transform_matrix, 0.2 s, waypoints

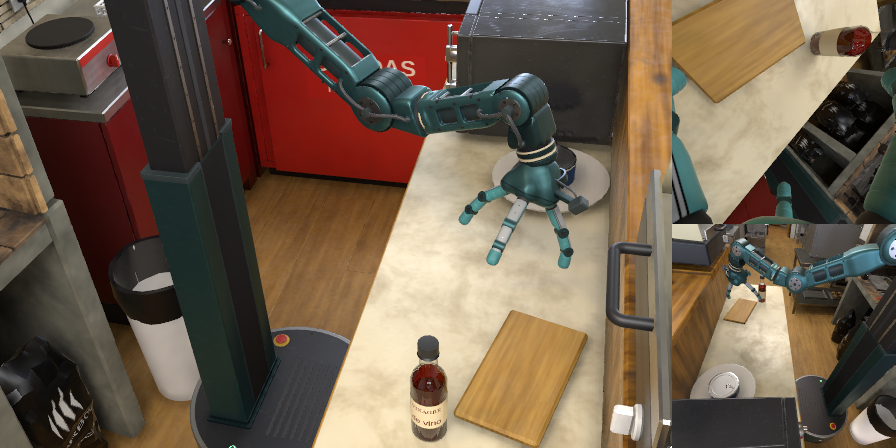R 583 -278 202, -28 -42 -86, -89 -23 40, 148, tips 0 -101 141, 88 51 142, -87 50 142. Camera 655 -1253 1035, -27 74 -62, 96 28 -8
matrix: 0.370 -0.886 -0.279 0.583 -0.876 -0.234 -0.421 -0.278 0.308 0.400 -0.863 0.202; gripper: 0.148; thumb: 0.000 -0.101 0.141; index: 0.088 0.051 0.142; middle: -0.087 0.050 0.142

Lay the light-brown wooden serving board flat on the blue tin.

matrix: 0.349 -0.911 -0.221 0.593 -0.857 -0.215 -0.469 -0.331 0.379 0.353 -0.855 0.222; index: 0.088 0.051 0.141; middle: -0.088 0.051 0.141
